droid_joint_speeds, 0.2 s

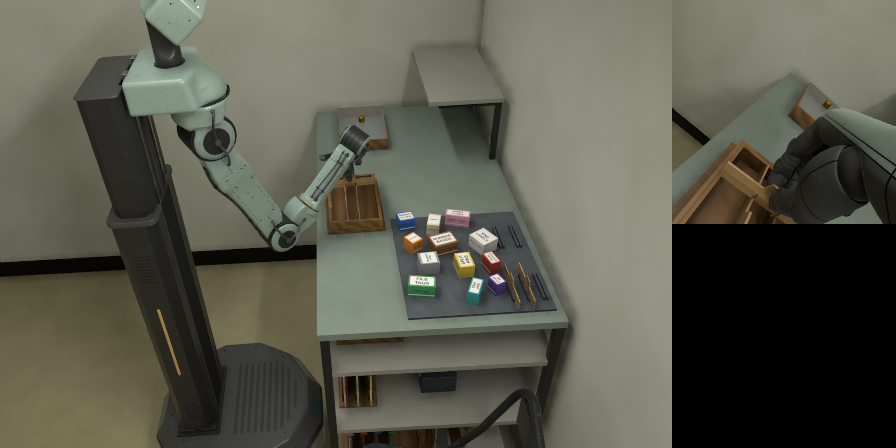R joints -30 17 116 38 -104 -44, 436 361 84, 4 11 -99, -3 99 11, 0, tips 19 48 149, 31 66 150, 8 65 150, -14 52 67. Torso joints 579. Base. Camera 359 -1313 1178, 1 79 -61, 100 -5 -5

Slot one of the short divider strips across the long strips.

[0.00, -0.01, -0.02, 0.00, 0.02, -0.02, 1.00, 0.000, 0.000, 0.000, 0.000, 0.000, 0.000, 0.000, 0.000, 0.000, 0.000, 0.000, 0.000, 0.000, 0.000, 0.000, 0.00]
